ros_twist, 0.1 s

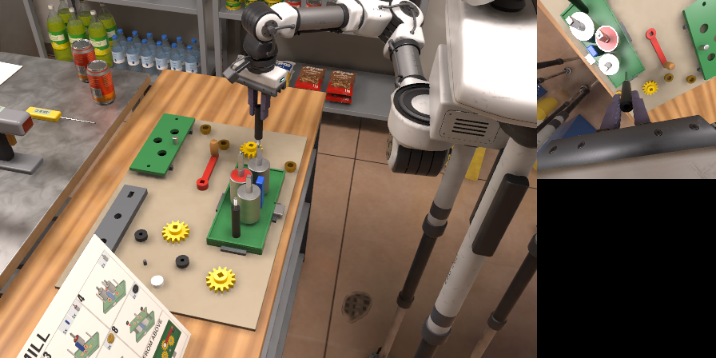R 590 -129 230, 1 0 -100, 94 -35 1, 19. Base. Camera 372 836 938, 14 -72 -68, -98 -22 3

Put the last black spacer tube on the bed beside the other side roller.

twist: {linear: {x: 0.011, y: 0.000, z: -0.024}, angular: {x: 0.02, y: 0.09, z: 0.00}}
gripper: {position: 0.000}
cmd_vel: {linear: {x: 0.000, y: 0.000}, angular: {z: 0.00}}
